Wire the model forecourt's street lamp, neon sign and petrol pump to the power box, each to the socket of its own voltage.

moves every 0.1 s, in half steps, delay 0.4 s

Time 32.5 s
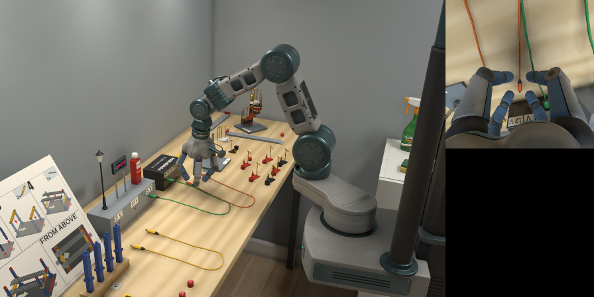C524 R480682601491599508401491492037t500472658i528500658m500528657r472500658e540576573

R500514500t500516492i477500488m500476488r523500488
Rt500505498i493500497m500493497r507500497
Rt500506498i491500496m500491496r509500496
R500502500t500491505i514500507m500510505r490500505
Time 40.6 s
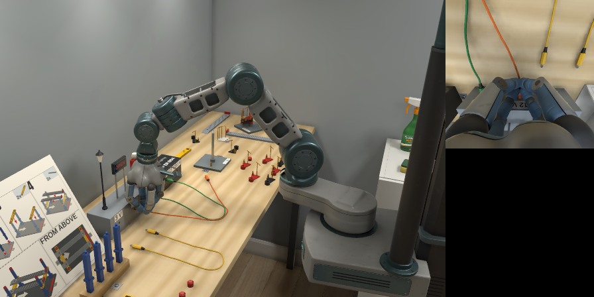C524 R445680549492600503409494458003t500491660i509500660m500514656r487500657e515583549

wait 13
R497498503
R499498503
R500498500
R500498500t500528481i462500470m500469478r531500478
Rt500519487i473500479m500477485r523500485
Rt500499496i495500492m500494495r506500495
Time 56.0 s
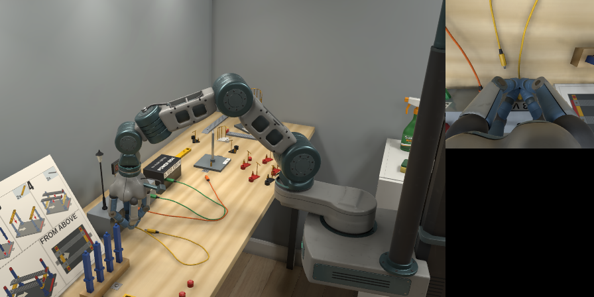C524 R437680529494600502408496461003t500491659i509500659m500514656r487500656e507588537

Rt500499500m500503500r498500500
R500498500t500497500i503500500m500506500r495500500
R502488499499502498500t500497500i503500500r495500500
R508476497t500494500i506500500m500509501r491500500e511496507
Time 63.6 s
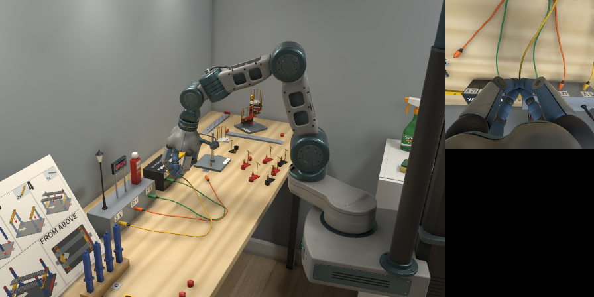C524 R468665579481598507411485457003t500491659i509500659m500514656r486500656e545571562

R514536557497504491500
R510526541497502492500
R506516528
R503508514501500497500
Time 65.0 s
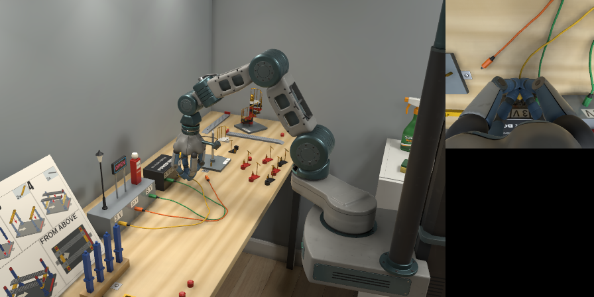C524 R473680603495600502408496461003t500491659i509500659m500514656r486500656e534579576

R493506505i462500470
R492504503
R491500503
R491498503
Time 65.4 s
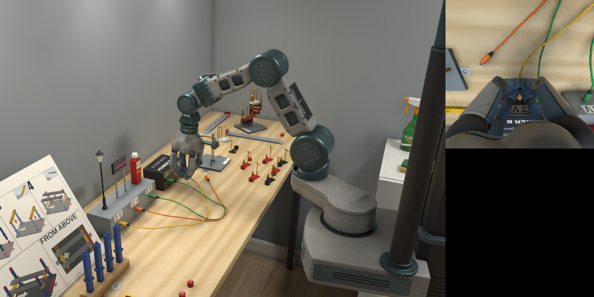C524 R471680604493600503408494461003t500491659i509500659m500514656r486500656e534580576

R489494504
R487494505
R485494505
R485494505
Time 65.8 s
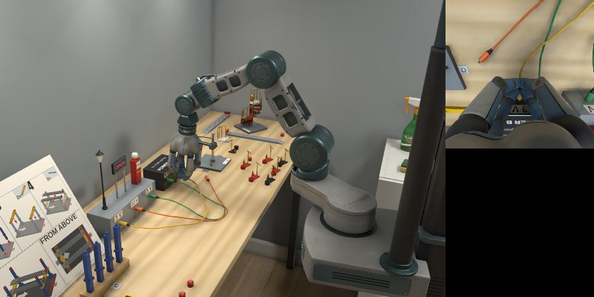C524 R470681604493600503408495461003t500491659i509500659m500513656r486500656e532581577

R485494505
hold
hold
hold
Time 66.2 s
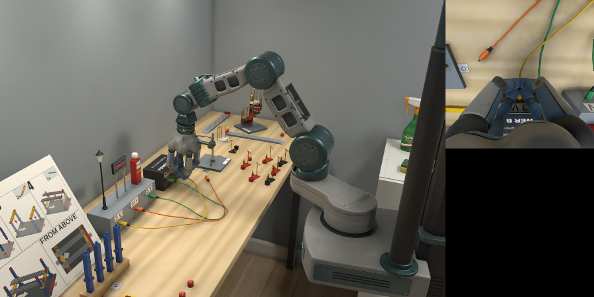C524 R469680605494600502408496461003t500491659i509500659m500513656r486500656e531581577

hold
hold
hold
R492496503501500504500
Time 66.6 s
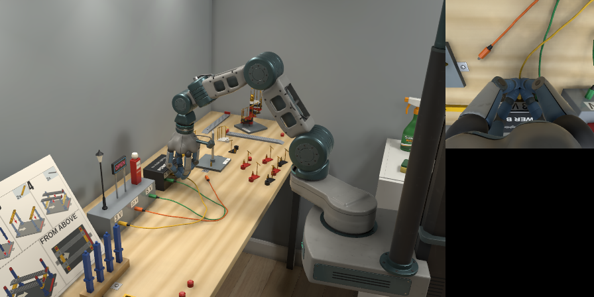C524 R468680605494600502408496461003t500491659i509500659m500513656r486500656e530582577

hold
hold
R496496501
R498498501
R500498500
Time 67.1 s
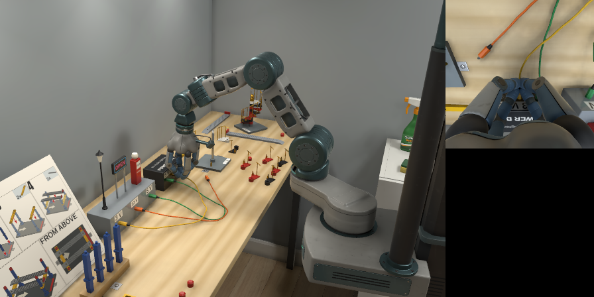C524 R468680605494600503408495461003t500491659i509500659m500513656r486500656e530582577

R501498497t500527482i463500471
Rt500518487i473500480m500478486r522500486e508502506
Rt500500495i495500492m500495496r505500496
Rt500486500i511500498m500507501r493500501
Rt500486500i514500499m500509502r491500502
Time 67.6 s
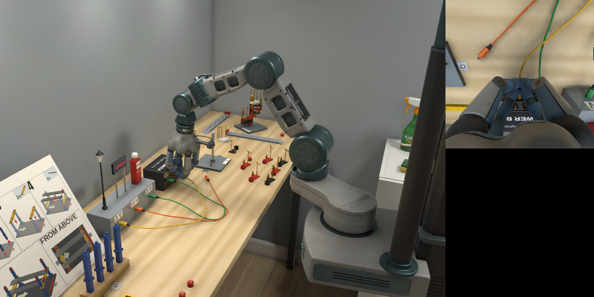C524 R468680605493600503408495461003t500491659i509500659m500513656r486500656e531581577

Rt500488501i514500501m500510503r490500503
Rt500496500i507500501m500506502r493500502
Rm500502501r498500501
R501498502t500497500i503500500m500505500r496500500
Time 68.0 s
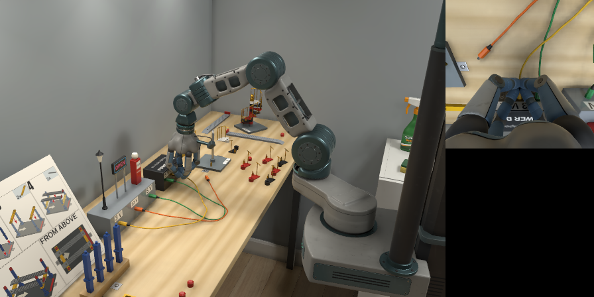C524 R468680605493600503408494461007t500488656i511500657m500514655r485500655e532582578

R504488501499500498500r496500500
R510476499497502499500t500495500i505500500m500507500r493500500
R521470499501514502500t500494500i507500500m500507500r493500500
R535472502505530509500m500505500
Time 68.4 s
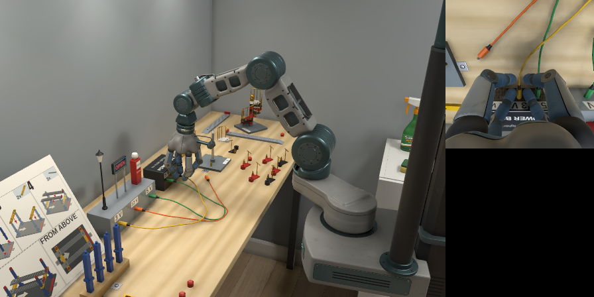C524 R468680605492600503408494461026t500477658i523500658m500522658r477500658e532581578

R546484505510548516500t500494500i506500500m500505500r495500500
R554500508512560517500t500495500i505500500m500504500r496500500
R557514511508568512500
R555522512503570503500
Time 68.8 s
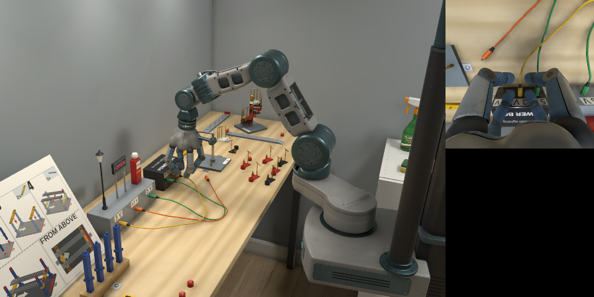C524 R470676605492600503407494465037t500472658i527500658m500529658r471500658e535579577

R549522512497562497500
R538520510494550496500
R528516507492536496500
R518512504495524498500
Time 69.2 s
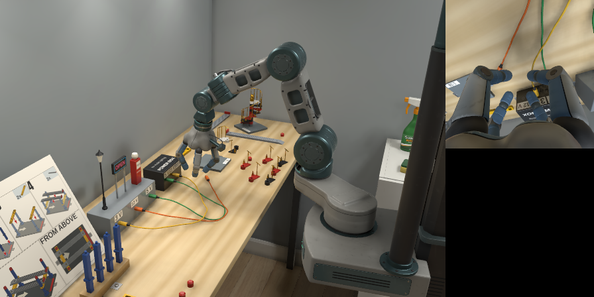C524 R481675607485598515401485505049t500466658i534500658m500534658r466500658e546573572

R510506503497512497500
hold
hold
R500500500
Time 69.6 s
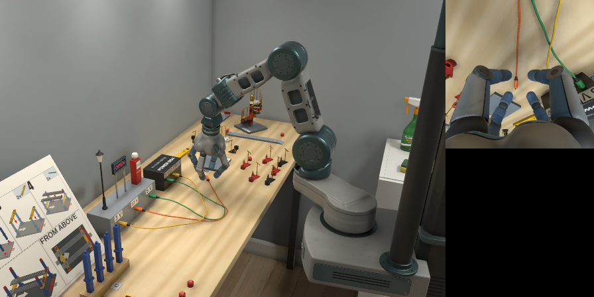C524 R490679609493598516410487542050t500465658i535500658m500534658r466500658e546573572

hold
hold
hold
R499506503496500499500t500512500i488500500m500489500r511500500
R498512507491500499500t500508497i489500496m500489496r512500496
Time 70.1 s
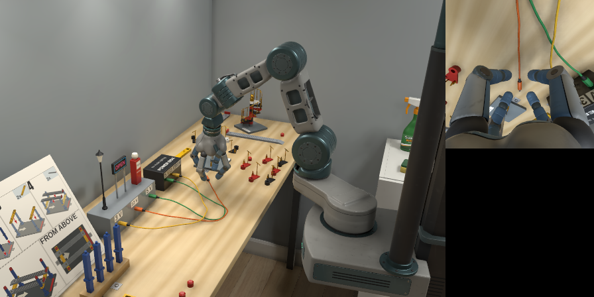C524 R491680609495599515412489547050t500465658i535500658m500534658r466500658e546573573

R499520509489500498500t500504500i496500500m500496500r505500500
R499522509488500496500t500504500i495500500m500495500r505500500
R498522507490500497500t500510496i486500494m500485494r515500494
R498520505493500498500t500503501i498500501m500498501r503500501
R501518502496500499500t500506498i491500496m500490496r510500496
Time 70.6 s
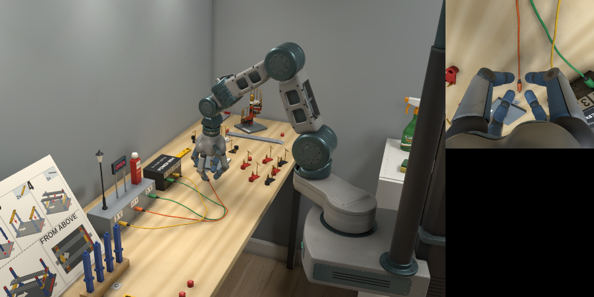C524 R491682610496599511412491547033t500474656i526500656m500526656r474500657e545574575

R500514500t500512494i481500490m500481490r519500489
R500508500t500502499i498500499m500497499r503500499
Rt500495503i508500504m500508504r491500504
Ri514500507m500510505r489500505
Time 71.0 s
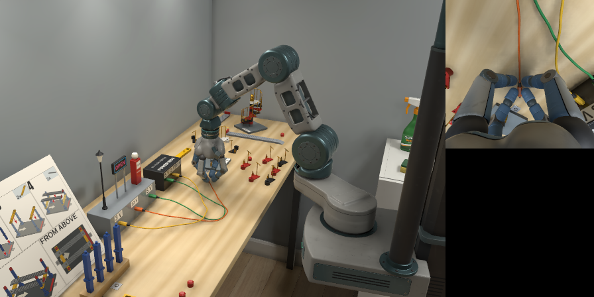C524 R490687611498600504412497548021t500479656i519500655m500519655r482500655e541577579

R500502500497500499500m500511505r488500505
Rt500498501i504500502r495500502
R500500500500500500500t500498501m500501500r499500500
Rt500498501m500499500r501500500
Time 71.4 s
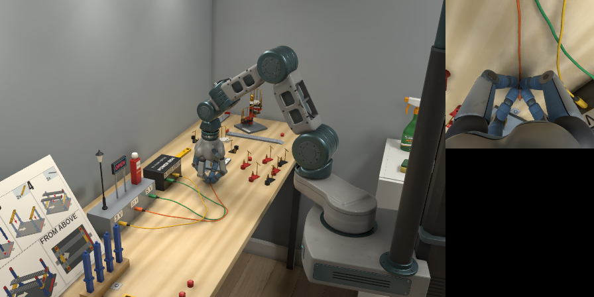C524 R490688611498600504412497547014t500482654i514500653m500516654r485500654e540578580

Rt500498501
Rt500504501i496500501m500494500r506500500
Ri496500500m500494499
Rt500505500i495500500m500494499r506500499
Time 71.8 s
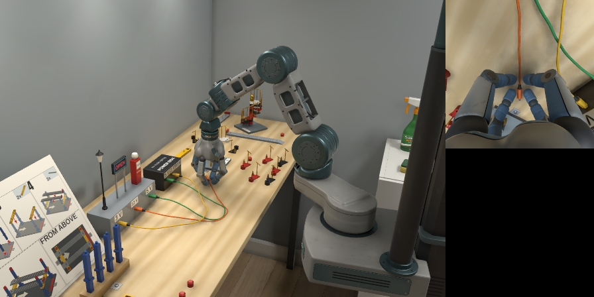C524 R490688611498600503412497547027t500478657i523500657m500525658r476500658e540578580

Rt500506500i494500500m500494500r506500500
Rt500506500m500495500r503500500
Rt500505500i495500500m500500499r501500500
Rt500506500i495500500m500501499r500500499
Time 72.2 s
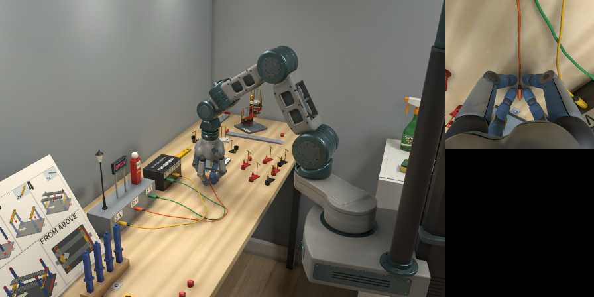C524 R491688611499600503412497547019t500481658i520500658m500520658r481500658e540578580

Rt500506500i495500500
Rt500506500i495500500
Rt500507499i493500500
Rt500508499i492500499
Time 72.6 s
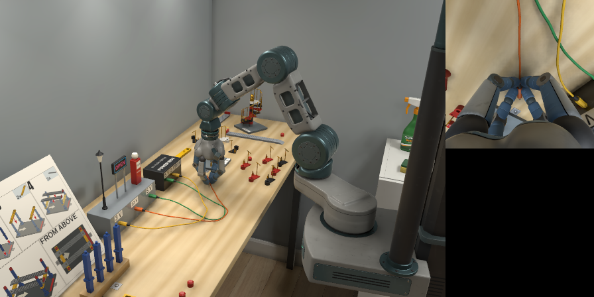C524 R490688611499600503412497547011t500487658i514500658m500518658r482500658e540578580

R499506503t500508498i491500498
Rt500506497i490500497
Rt500512493i485500492m500490496r509500496
Rt500512494
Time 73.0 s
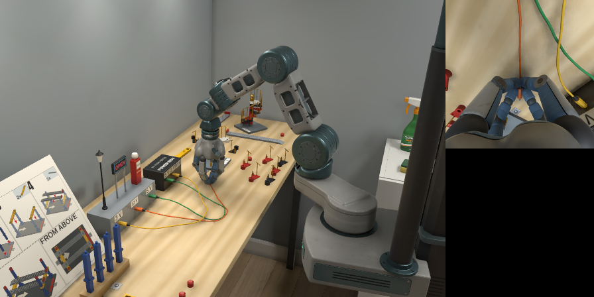C524 R491687611499600503412497547010t500490660i512500660m500519658r482500658e540578580

hold
Rm500495498
Rt500512494i485500492m500494497r507500497
Rt500513493i484500491m500493496
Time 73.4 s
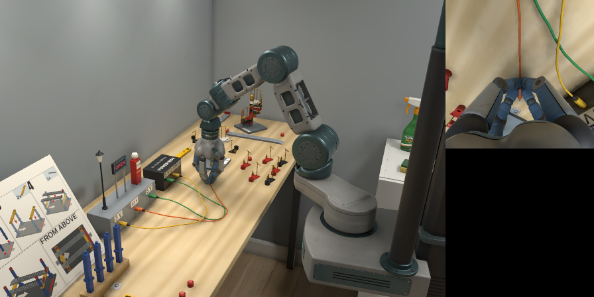C524 R491687611499600503412497547005t500491660i511500660m500516656r485500656e540578580

Ri482500491m500492496r509500496
Rt500514492i481500489m500490495r510500495
Rt500515492i480500489m500489495r511500495
Rt500516491i479500488m500488494r512500494
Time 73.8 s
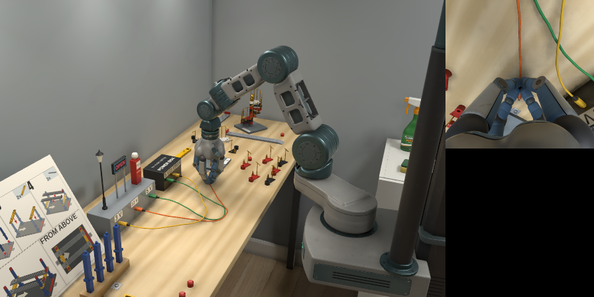C524 R491687611499600503412497547004t500491660i511500660m500514656r486500656e540578580

Rt500517491i478500487m500487493r513500493
Rt500517490i477500486m500486492r515500492
Rt500518489i475500485m500485491r516500491
Rt500519489i474500484m500484491r517500490
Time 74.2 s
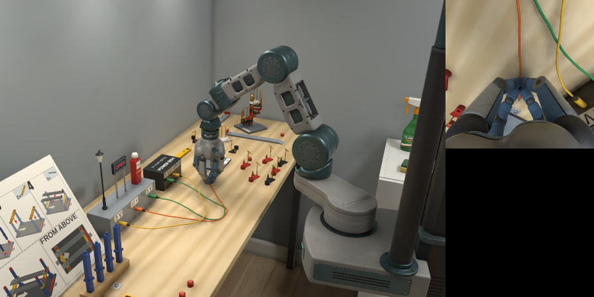C524 R491687611498600503412497547003t500492660i511500660m500514656r486500656e540578580

Ri473500483m500483490r518500489
Rt500520488i472500482m500481489r519500489
Rt500521487i471500481m500480488r520500488
Rt500521487i471500481m500479487r521500487
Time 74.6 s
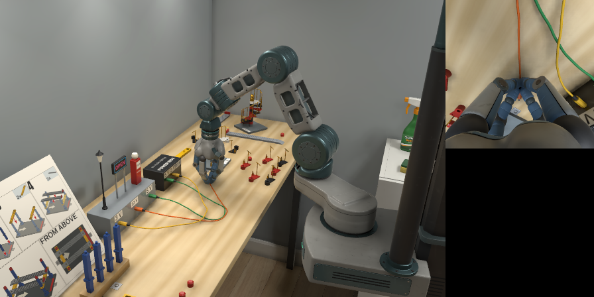C524 R491687611498600503412497547003t500492660i510500660m500514656r487500656e540578580

Rt500522487i470500480m500478487r522500487
Rt500523486i469500479m500477486r523500486
Rt500523485i468500478m500476485r524500485
R500504500t500524485i467500477m500475484r525500484
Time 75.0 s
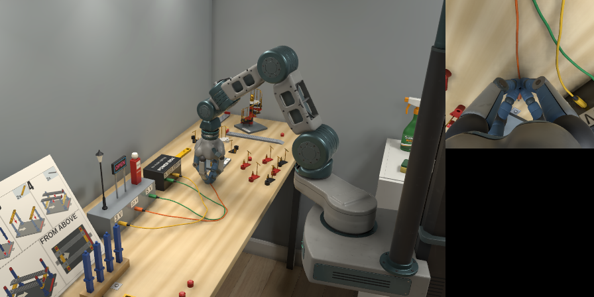C524 R491687611498600503412497547002t500493659i510500659m500514656r487500656e540578580

R500492500t500525484i466500475m500474483r526500483
R498480501502496499500t500526483i465500474m500473482r527500482
R490466501502482499500i464500473m500472481r528500480
R482464502502466499500t500527482i463500472m500471480r529500480
R474476505500450500500t500528481i462500471m500470479r530500479
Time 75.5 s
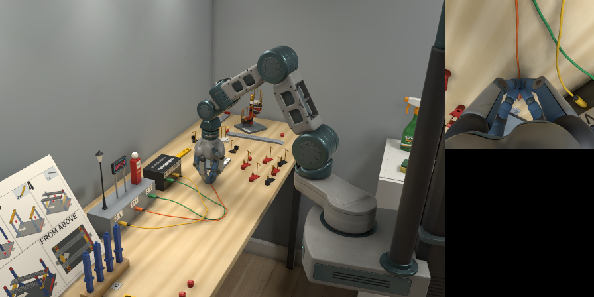C524 R491687611498600503412497547002t500492659i510500660m500514656r487500656e540578580

R468488505500438500500i461500470r530500478
R465496504502432499500
R465498504503434501500
R470500504501442502500
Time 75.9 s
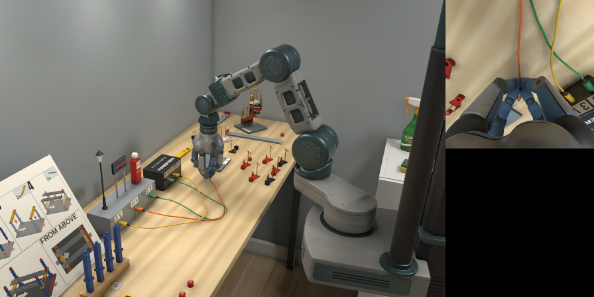C524 R489682611498600504407497536002t500493659i510500659m500514656r487500656e542577579

R476500504501452502500
R482502502501464502500
R487500500501476502500
R494500502
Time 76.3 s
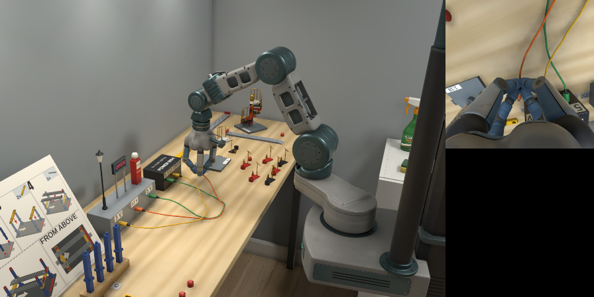C524 R482680612497600504400497495002t500493659i510500659m500514656r487500656e539579580

R498500501500498500500
R500500500500500500500
hold
hold
